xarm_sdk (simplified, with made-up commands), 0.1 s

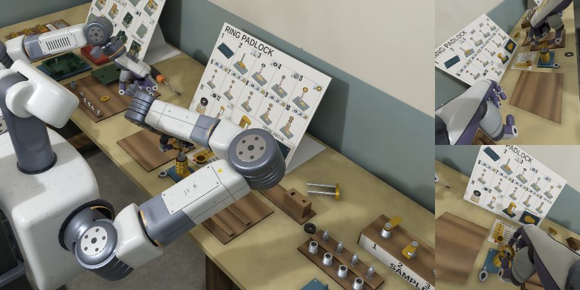R 417 9 97, 3 16 -99, 99 -17 0, 17, tips 17 24 107, 17 68 108, 7 44 63, -10 42 57, -22 42 51. L 459 260 108, -11 -11 -99, -70 71 0, 22, tips 17 -21 106, 17 -73 107, 6 -43 74, -10 -40 66, -21 -39 59. Base. Camera -173 -817 952, 51 57 -64, 76 -65 1
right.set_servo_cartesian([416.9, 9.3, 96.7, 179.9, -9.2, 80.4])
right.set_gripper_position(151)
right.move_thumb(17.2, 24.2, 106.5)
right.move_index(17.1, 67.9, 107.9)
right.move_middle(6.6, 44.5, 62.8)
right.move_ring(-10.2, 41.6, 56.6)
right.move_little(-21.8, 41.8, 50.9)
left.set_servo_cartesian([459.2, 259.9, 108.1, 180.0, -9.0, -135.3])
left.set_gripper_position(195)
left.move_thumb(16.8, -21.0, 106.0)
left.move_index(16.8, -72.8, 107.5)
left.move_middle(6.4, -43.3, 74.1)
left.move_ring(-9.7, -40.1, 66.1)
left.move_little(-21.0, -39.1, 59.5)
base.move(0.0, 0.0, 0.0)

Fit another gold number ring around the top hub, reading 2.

right.set_servo_cartesian([420.3, -0.5, 84.7, 180.1, -8.7, 80.4])
right.set_gripper_position(14)
right.move_thumb(16.5, 28.7, 104.5)
right.move_index(18.2, 60.7, 105.1)
right.move_middle(6.6, 44.5, 62.7)
right.move_ring(-10.4, 41.6, 56.8)
right.move_little(-21.5, 41.9, 50.7)
left.set_servo_cartesian([459.2, 260.1, 107.5, 179.9, -9.0, -135.4])
left.set_gripper_position(193)
left.move_thumb(16.7, -21.0, 106.0)
left.move_middle(6.4, -43.3, 74.2)
left.move_ring(-9.8, -40.1, 65.9)
left.move_little(-21.7, -38.8, 59.6)
base.move(0.0, -0.2, 0.0)
